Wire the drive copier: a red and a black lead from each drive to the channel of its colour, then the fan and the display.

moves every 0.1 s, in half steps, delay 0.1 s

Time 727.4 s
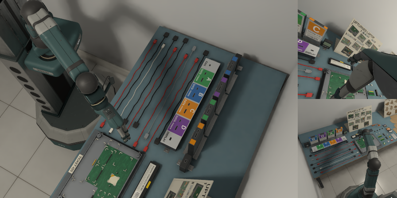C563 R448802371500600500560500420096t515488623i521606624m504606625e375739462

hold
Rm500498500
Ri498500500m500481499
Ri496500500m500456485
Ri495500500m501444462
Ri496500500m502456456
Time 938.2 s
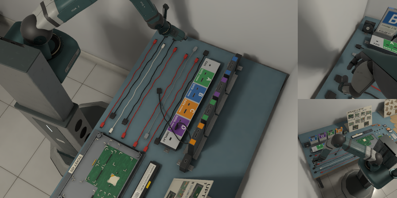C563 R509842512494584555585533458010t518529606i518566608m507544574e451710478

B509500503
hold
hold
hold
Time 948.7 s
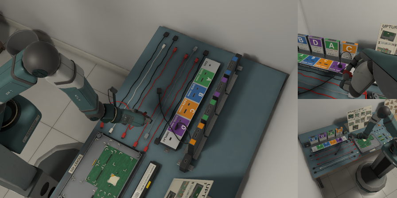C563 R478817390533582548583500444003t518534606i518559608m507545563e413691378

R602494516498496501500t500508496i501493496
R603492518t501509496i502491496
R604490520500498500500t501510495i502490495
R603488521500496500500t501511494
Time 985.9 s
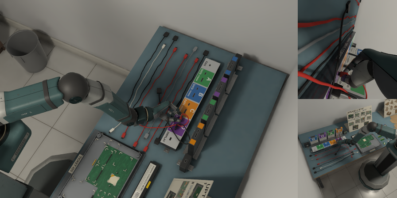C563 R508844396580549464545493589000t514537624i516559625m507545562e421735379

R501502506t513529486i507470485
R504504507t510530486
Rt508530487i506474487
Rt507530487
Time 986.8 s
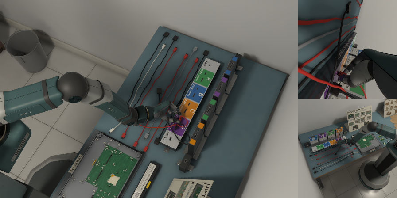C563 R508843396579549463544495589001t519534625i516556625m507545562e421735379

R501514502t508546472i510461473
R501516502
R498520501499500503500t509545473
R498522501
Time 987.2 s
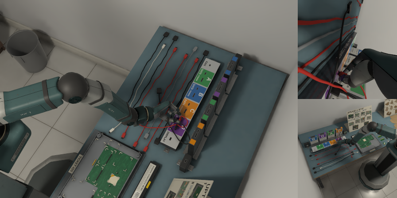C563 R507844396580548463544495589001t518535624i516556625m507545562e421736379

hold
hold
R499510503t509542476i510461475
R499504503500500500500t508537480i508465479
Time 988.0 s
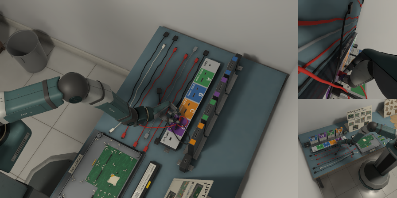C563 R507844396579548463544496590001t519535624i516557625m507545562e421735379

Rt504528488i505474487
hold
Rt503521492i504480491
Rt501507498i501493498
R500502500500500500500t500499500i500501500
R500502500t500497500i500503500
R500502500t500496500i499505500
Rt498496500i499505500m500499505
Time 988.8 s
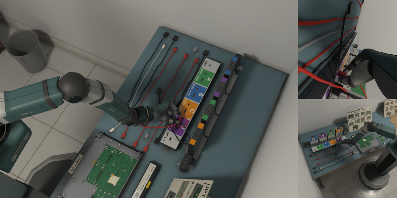C563 R507844396579548463544496590005t519532625i516559625m507545562e421735379

Rt497498500m500499504
Ri500501500m500499508
Rt497500500m500500505
hold
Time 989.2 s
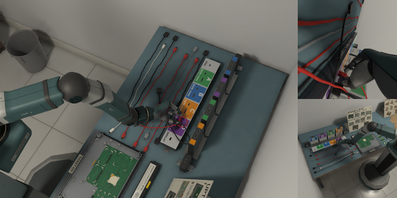C563 R507844396579549463544495590008t517530625i515564625m507543568e421735379

Rt498500500m500500502
R498498501t498494499i499506500m500500502
R487488506500498500500t499492499i500507500m500500502
R476476510t499491499m500500502
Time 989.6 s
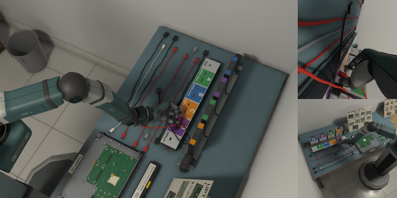C563 R506843396579549464544495590013t515528624i515567625m507544572e421734380

R461462517503496501500t499492500i500503500m500500502
R452454521504496502500t501498501
R442460517511500507500t501501501
R438474510522506512500
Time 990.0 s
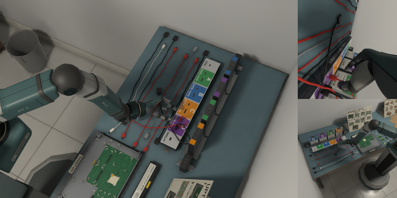C563 R496835400579552467542493590020t514521624i515570625m507544574e418723382

R446492501528510515500
R456508494529514517500
R464516492529516517500
R468518490529518517500
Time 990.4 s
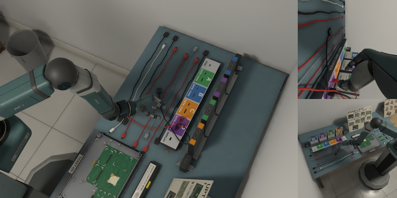C563 R486836400569567473552479583019t515523625i515570625m507544574e417718382

R468516490531518516500t500501500
R468516490531518516500
R468516490529518517500
R468514490529518517500
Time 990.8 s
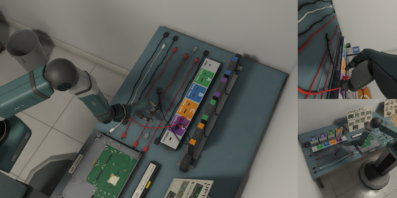C563 R478840398557580481566469569018t515524625i515570625m507544574e417718381

R468512490528518515500
R469510491528518515500
R469510491528520515500
R469510491528520515500
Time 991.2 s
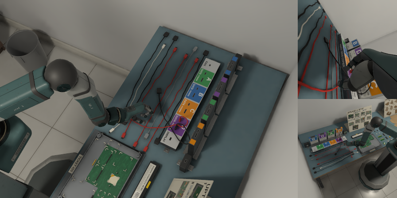C563 R471843397545589492578464551018t515524625i515570625m507544574e417717380

R467510492528520515500
R469508491528520515500
R469506491528522515500
R470504493528522515500
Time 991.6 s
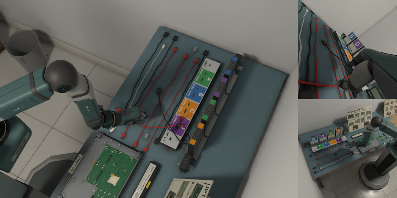C563 R464845396535594506589465531018t515524625i515570625m507544574e417717379

R471504492528522515500
R470504490527522516500
R470504490526522515500
R469502491527522514500
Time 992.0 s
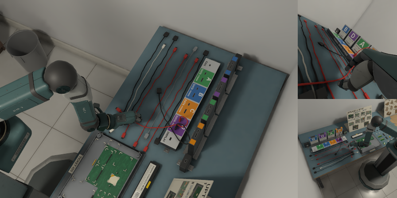C563 R457845395526594520595471509018t515524625i515570625m507544574e417716378

R471502492527524514500
R471502492526524515500
R471500492526524515500
R473500491525522513500
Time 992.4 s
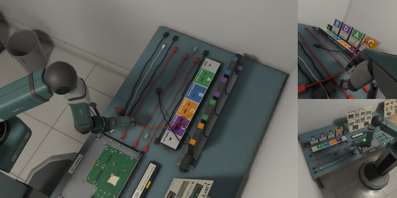C563 R450845393522591535597482487018t515524625i515570625m507544574e417716377

R484500493514514508500
R493500497
hold
R500500500500500500500
hold
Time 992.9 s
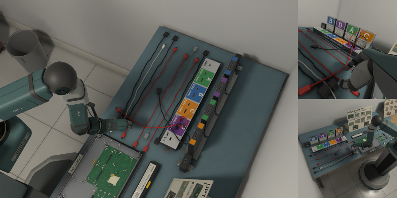C563 R448845393521590539597486480018t515524625i515570625m507544574e417716377

B504500500
B511500500
B520500500
B528500500
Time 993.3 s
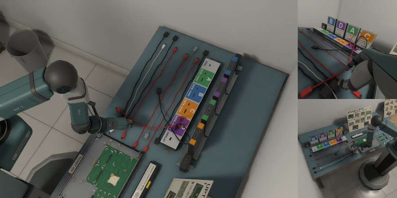C563 R450845397521589539597486480018t515524625i515570625m507544574e419716381

B536500500
B543500500
B550500500
B556500500
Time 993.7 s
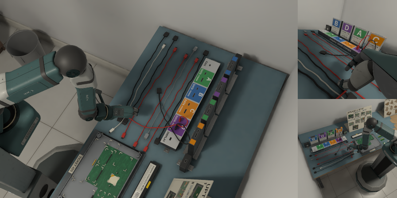C563 R457845413521589539597486480018t515524625i515570625m507544574e426716397

B561500501
B564500501
B568500500
B570500500
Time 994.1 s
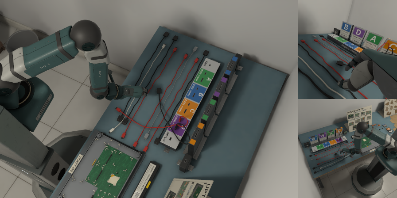C563 R467845438521590539597486480018t515524625i515570625m507544574e436716422

B572500500
B572500501
B572500500
B570500500
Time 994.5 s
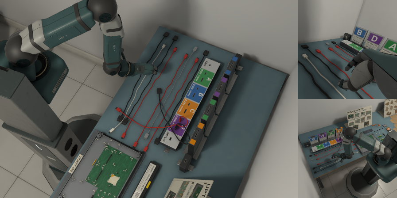C563 R479845467521590539597486480018t515524625i515570625m507544574e448716451

B568500500
B565500501
B560500500
B555500500
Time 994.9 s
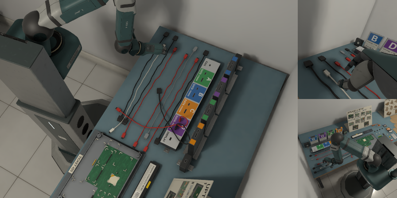C563 R490845493521590539597486480018t515524625i515570625m507544574e459716477

B549500500
B542500501
B535500500
B527500500
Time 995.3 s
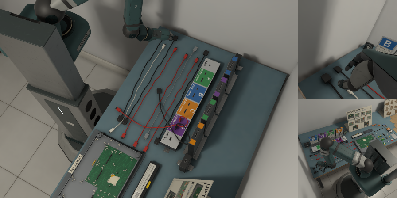C563 R497845510521590539597486480018t515524625i515570625m507544574e466716494

B519500500
B511500500
hold
hold
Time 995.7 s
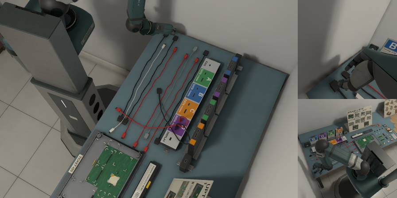C563 R499845515521590539597486480018t515524625i515570625m507544574e468716499

hold
hold
hold
R489498490509510506500
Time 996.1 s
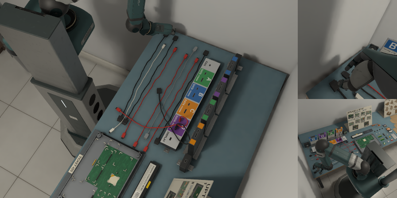C563 R499845515521590539597486480018t515524625i515570625m507544574e468716499

R476498480518520510500
R471498476522524512500
R473498479519522512500
R484498489511514507500
